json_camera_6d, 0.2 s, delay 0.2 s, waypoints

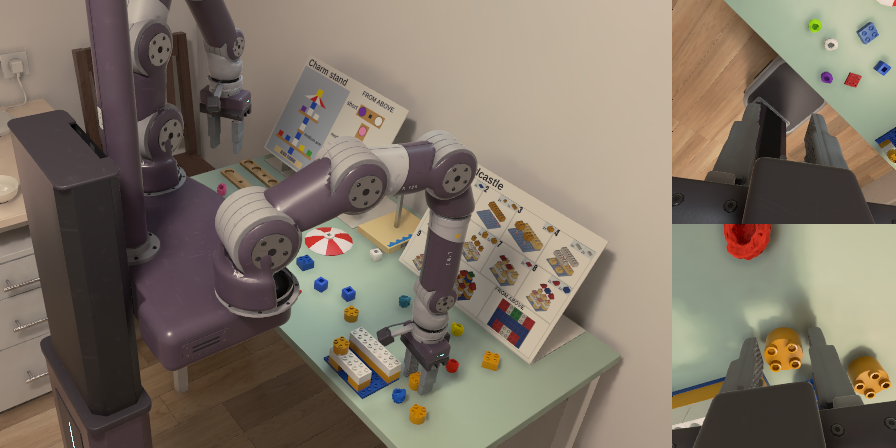R 162 307 1422, -8 83 56, 47 53 -71, 42. L -234 -171 1530, -7 82 57, 94 24 -23, 41. Base. Camera 1057, 7 -83 -56
{"right": {"position": [0.162, 0.307, 1.422], "rotation": [0.879, -0.205, 0.430, 0.470, 0.525, -0.710], "gripper": 0.042}, "left": {"position": [-0.234, -0.171, 1.530], "rotation": [0.320, -0.519, 0.793, 0.945, 0.238, -0.226], "gripper": 0.041}, "base": [0.000, 0.000, 0.000]}

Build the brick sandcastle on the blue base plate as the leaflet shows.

{"right": {"position": [0.162, 0.305, 1.421], "rotation": [0.880, -0.206, 0.429, 0.469, 0.526, -0.709], "gripper": 0.000}, "left": {"position": [-0.234, -0.172, 1.530], "rotation": [0.320, -0.512, 0.797, 0.945, 0.236, -0.228], "gripper": 0.041}, "base": [0.000, 0.000, 0.000]}
